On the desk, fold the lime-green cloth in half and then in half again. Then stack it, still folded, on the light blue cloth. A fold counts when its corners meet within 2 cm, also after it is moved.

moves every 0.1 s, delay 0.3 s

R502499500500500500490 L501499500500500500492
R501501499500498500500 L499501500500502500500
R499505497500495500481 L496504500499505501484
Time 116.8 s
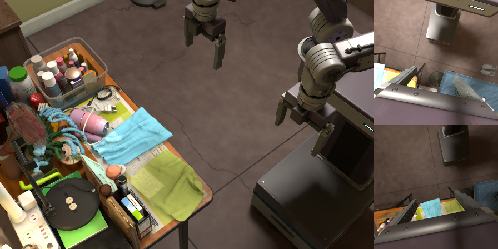C555 R512718467500600500565500424110e574648482 L571723400500600500565500424110e633649412

R496511493500491501500 L490510499497510502500
R494518489500486501490 L483515499496515503493
R491525486500481501500 L477520499495520503500
R489529484500477501491 L472524499494524504492
R488531482500475502500 L470526499493526505500
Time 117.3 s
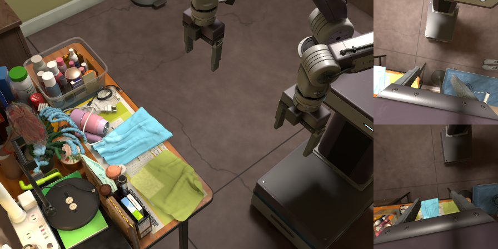C555 R511722464500600500574500433081e572649481 L567727399498600497555499416087e630650413

R488532482499474502490 L469526500493526505492
R489531482499474502500 L469526499493527505500
R489531482499475502491 L469526500494527505492
R488531481500475502500 L469527500494527505500
R488532481500475502490 L468526500493527506493
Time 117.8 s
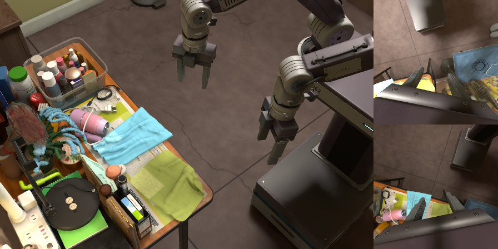C555 R505738456498600500595501468062e566654476 L552739399489599489517491402071e622656414

R488532482500475502500 L468526500493527506500
R489532482499475502491 L468526500493526505492
R489531482499475502500 L469526500493526505500
R488531482499474502490 L468526501494527505492
R488532481500474502500 L468526501494527506500
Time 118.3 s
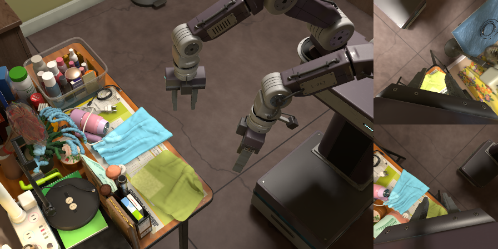C555 R498755446497600498599504513034e557664470 L535754399475596486470479407048e613666414

R488532481500475502500 L469526501493527506500
R490529483500477502500 L471523501494525505500
R491525486499479502500 L474520501495522504500
R493520489499484502500 L480516500496517504500
R495513492499489501500 L487510500497512503500
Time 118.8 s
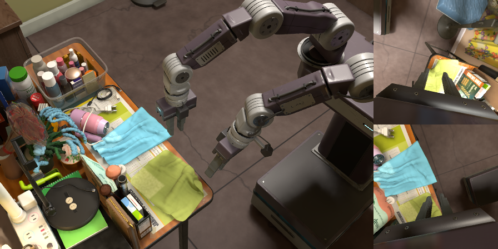C555 R491774436496600496580505559024e548682463 L517769400462592491431465437040e603683412

R498506495500494501500 L494505500498506502500
hold
L501499500500501501500
L501498500
hold
